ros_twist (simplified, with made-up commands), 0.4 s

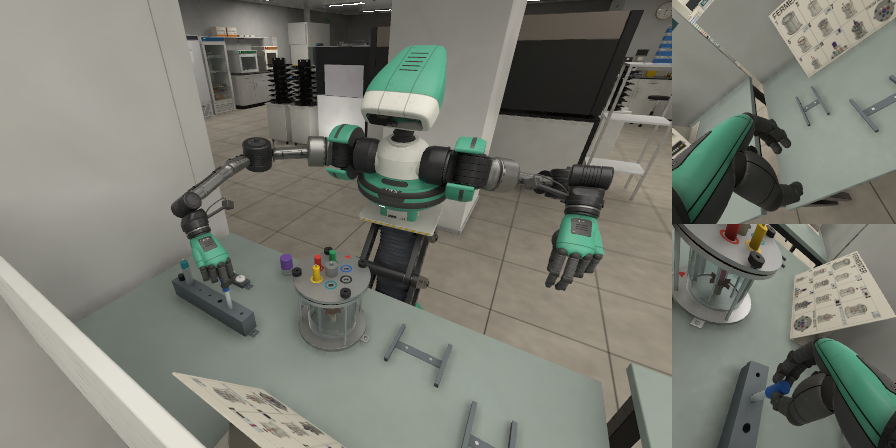R 599 -307 158, 1 0 -100, 34 94 0, 10, tips 16 34 124, 24 58 125, 6 59 125, -10 40 63, -21 39 57. L 340 441 263, 0 -1 -100, -100 -1 0, 46, tips 15 -16 124, 24 -77 125, 6 -77 125, -10 -40 66, -22 -39 60. Base. Camera 1019 253 703, -76 -40 -51, -46 89 -1

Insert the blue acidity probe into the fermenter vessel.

right_twist: {linear: {x: 0.000, y: 0.000, z: 0.004}, angular: {x: 0.00, y: 0.00, z: 0.00}}
right_gripper: {position: 0.000}
right_thumb: {thumb_x: 0.000, thumb_y: 0.000, thumb_z: 0.000}
right_index: {index_x: 0.000, index_y: 0.000, index_z: 0.000}
right_middle: {middle_x: 0.000, middle_y: 0.000, middle_z: 0.000}
right_ring: {ring_x: 0.000, ring_y: 0.000, ring_z: -0.007}
right_little: {little_x: -0.001, little_y: -0.001, little_z: -0.006}
left_twist: {linear: {x: 0.000, y: 0.000, z: 0.000}, angular: {x: 0.00, y: 0.00, z: 0.00}}
left_gripper: {position: 0.046}
left_thumb: {thumb_x: 0.000, thumb_y: 0.000, thumb_z: 0.000}
left_index: {index_x: 0.000, index_y: 0.000, index_z: 0.000}
left_middle: {middle_x: 0.000, middle_y: 0.000, middle_z: 0.000}
left_ring: {ring_x: 0.000, ring_y: 0.000, ring_z: 0.000}
left_little: {little_x: 0.000, little_y: 0.000, little_z: 0.000}
cmd_vel: {linear: {x: 0.000, y: 0.000}, angular: {z: 0.000}}
